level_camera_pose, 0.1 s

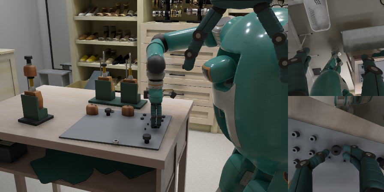R 45 436 1006, 0 100 0, 6 0 -100, 33, tips 0 -26 146, 12 25 147, -12 25 146. L 142 85 417, 1 100 0, -87 1 49, 126, tips 0 75 145, 12 -74 147, -12 -74 147. Base. Camera 466, 0 31 95, 100 0 0
R511609501500600500506500400033t500500500i500500500m500500500 L535521354501600500413501549126t500500500i500500500m500500500 B500500500

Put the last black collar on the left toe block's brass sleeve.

R511610502499600500506500400033
